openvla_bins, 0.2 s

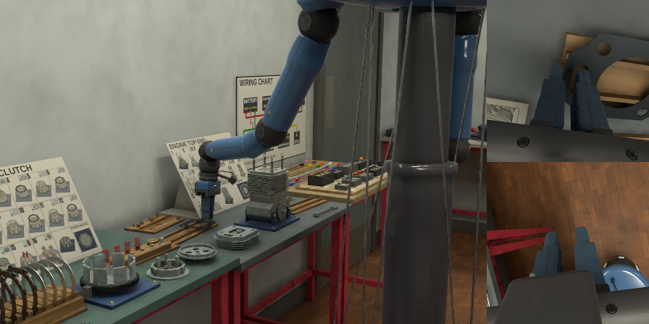R 730 -74 2162, 16 76 63, 80 27 -53, 17. L -124 186 2138, -4 100 8, -44 6 -90, 13. Base. Camera 1349, 0 -99 -17

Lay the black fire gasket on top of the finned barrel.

128 128 128 128 128 128 47 128 132 129 128 128 128 35 128 128 128
